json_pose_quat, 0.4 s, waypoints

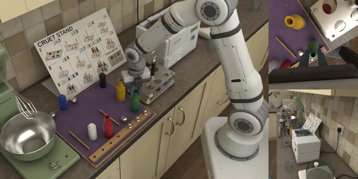R 444 -230 117, 0 0 -100, -95 -31 0, 23. Base. Camera 449 650 1011, 0 -71 -70, -100 -1 1
{"arm": {"position": [0.444, -0.230, 0.117], "rotation": [0.001, 0.810, -0.587, -0.001], "gripper": 0.023}, "base": [0.000, 0.000, 0.000]}

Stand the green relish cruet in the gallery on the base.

{"arm": {"position": [0.445, -0.232, 0.128], "rotation": [0.001, 0.812, -0.584, -0.001], "gripper": 0.013}}
